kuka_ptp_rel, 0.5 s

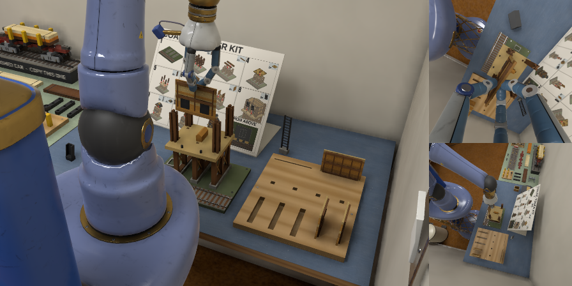R joints -9 9 -6 117 6 57 0, 414 38 279, -7 6 -100, 100 -1 -7, 5, tips 0 -15 147, 7 5 146, -6 5 146. Torso joints 574. Base. Camera -407 -372 733, 76 33 -56, 41 -91 1

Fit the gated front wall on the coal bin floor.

PTP_REL {A1 0.13, A2 0.63, A3 0.00, A4 0.54, A5 0.15, A6 -1.15, A7 -0.31}
GRIP(0.0)
